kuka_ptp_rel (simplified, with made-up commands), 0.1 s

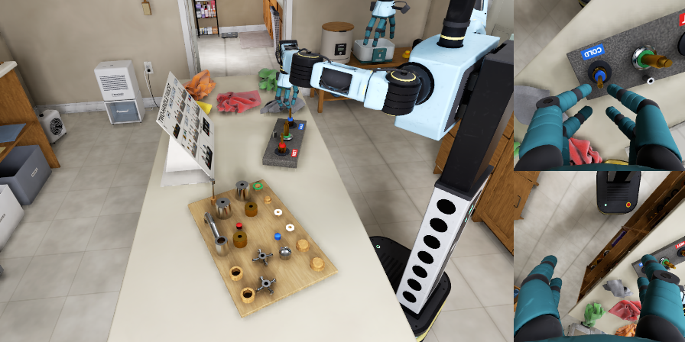R joints -21 133 52 114 -45 92 142, 363 -194 368, 0 0 -100, 0 100 0, 112, tips 19 -66 131, 19 66 131, -19 66 131, -19 -66 131. L joints 94 15 -101 60 98 -83 -33, 579 85 134, 0 0 -100, -22 98 0, 20, tips 19 18 131, 19 -19 131, -19 -18 131, -19 18 131. Torso joints 729. Base. Camera -259 1073 767, 58 -55 -61, -71 -70 -4

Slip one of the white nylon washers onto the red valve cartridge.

L: PTP_REL {A1 -0.02, A2 0.05, A3 0.04, A4 -0.06, A5 -0.02, A6 -0.03, A7 -0.10}
